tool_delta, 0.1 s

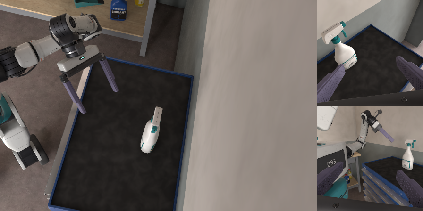R -469 1047 245, 62 7 78, 76 19 -62, 128. L -41 1027 524, 46 70 -55, -74 -5 -67, 124. Camera 1311, 14 89 44, 99 -15 0

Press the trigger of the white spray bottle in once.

R500500500 L520483517513491492500
